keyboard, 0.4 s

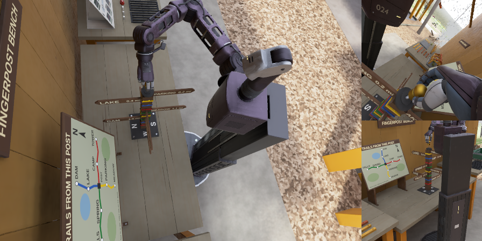R 13 766 464, -1 100 -1, 19 -1 -98, 24, tips 13 22 104, 21 57 105, 6 58 105, -9 36 47, -18 35 43. Base. Camera 1303, 19 91 36, 98 -20 0

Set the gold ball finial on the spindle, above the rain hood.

> d1 f13 w2 k4 j2 x15
